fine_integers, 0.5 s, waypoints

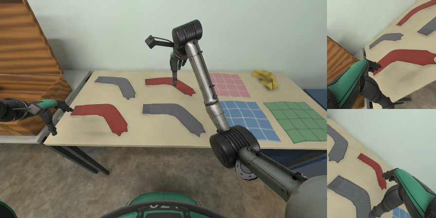R 580 -46 1039, 0 0 -100, 100 0 0, 96, tips 15 -12 123, 21 106 124, 4 106 125, -13 107 122, -28 104 102. L 405 424 936, 0 0 -100, -100 0 0, 96, tips 15 12 123, 21 -106 124, 4 -106 125, -13 -107 122, -28 -104 102. Base. Head 0 45. Camera 112 1 1349, 65 0 -76, 0 -100 0
58031,-4632,103881,-22211,-22199,48,9600,1494,-1203,12307,2111,10564,12424,394,10633,12533,-1255,10668,12163,-2816,10435,10223,40518,42362,93620,22185,-22194,-18,9600,1504,1200,12308,2111,-10566,12423,398,-10620,12530,-1256,-10690,12154,-2816,-10437,10222,0,0,0,13,7862

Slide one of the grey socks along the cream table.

57978,-4681,103897,-22214,-22211,9,9600,1492,-1200,12307,2112,10562,12425,393,10631,12533,-1256,10666,12164,-2816,10434,10224,40543,42307,93699,22211,-22213,6,9600,1504,1200,12308,2111,-10566,12423,398,-10620,12530,-1256,-10690,12154,-2816,-10437,10222,-2,7636,10,18,7861
